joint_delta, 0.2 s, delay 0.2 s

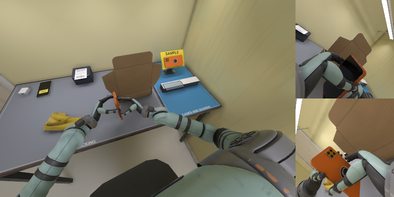R joints 12 39 -35 114 36 -4 91, 439 -60 135, 13 99 0, 99 -13 0, 81, tips 13 -11 103, 17 89 104, 4 90 105. L joints 24 25 -37 107 75 -19 57, 440 -48 170, -11 -99 1, -99 11 -1, 69, tips 12 1 104, 18 -80 105, 3 -81 105. Torso joints 272. Base. Camera 114 -35 574, 56 -30 -77, -43 -90 4

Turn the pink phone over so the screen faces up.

R499514500503504510501500t500500500i500500500m500500500 L500499500500499499501485t504470499i500520500m500510500 B500500500
